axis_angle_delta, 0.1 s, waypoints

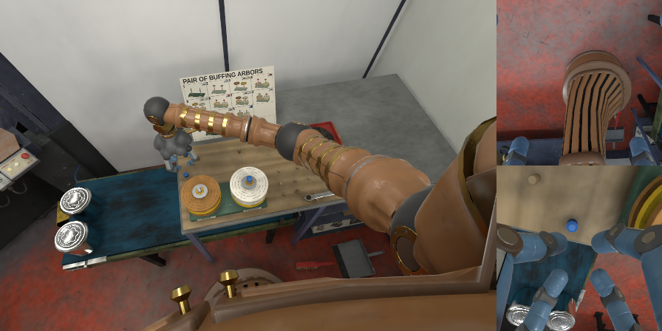R 653 90 155, -2 -1 -100, -82 58 1, 42, tips 0 -31 179, 31 0 179, 0 31 178, -32 0 179. L -32 669 359, 0 0 -100, 82 58 0, 195, tips 0 110 179, 110 0 179, 0 -110 179, -110 0 179. Base. Head -17 60. Camera 100 -14 989, 47 -15 -87, -29 -96 0

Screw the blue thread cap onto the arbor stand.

right position: 1.0 0.6 -2.4; rotation: 0.09 -0.14 -0.99 8.2; gripper: 4.2; thumb: 0.0 0.0 0.0; index: 0.0 0.0 0.0; middle: 0.0 0.0 -0.1; ring: 0.0 0.0 0.0
left position: 0.0 -0.1 0.1; rotation: -0.02 -0.30 -0.95 0.4
base: 0.0 0.0 -0.1
head: -0.2 0.0
